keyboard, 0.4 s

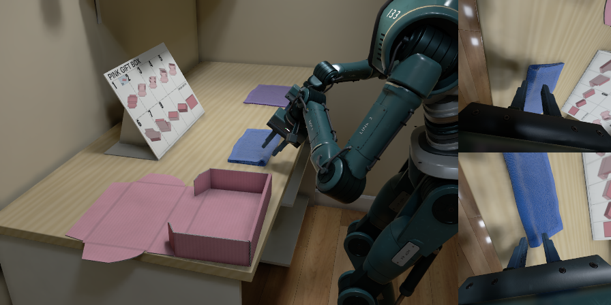R 172 588 1418, -59 80 1, -77 -57 28, 30. L 110 587 1227, -47 81 35, -78 -57 27, 28. Base. Camera 1441, -1 44 90, 100 2 0

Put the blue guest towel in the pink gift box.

R> a6 r1 w1 k2 e3 l1 z3 L> d1 r1 k2 e2 z3
